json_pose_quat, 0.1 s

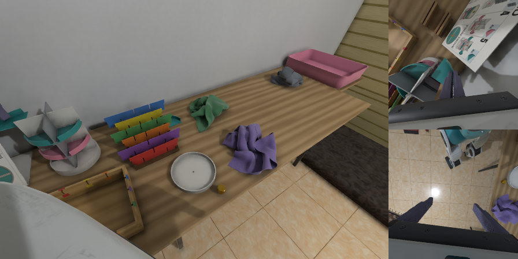R 310 -290 344, 0 0 -100, 58 81 0, 128. L 235 806 233, -1 0 -100, -23 97 0, 4. Base. Camera 143 38 583, 64 33 -69, 46 -89 0
{"right": {"position": [0.310, -0.290, 0.344], "rotation": [0.001, 0.306, 0.952, 0.000], "gripper": 0.128}, "left": {"position": [0.235, 0.806, 0.233], "rotation": [0.004, 0.116, -0.993, -0.002], "gripper": 0.004}, "base": [0.000, 0.000, 0.000]}

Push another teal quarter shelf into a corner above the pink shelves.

{"left": {"position": [0.263, 0.794, 0.210], "rotation": [0.000, 0.120, -0.993, -0.003], "gripper": 0.000}}
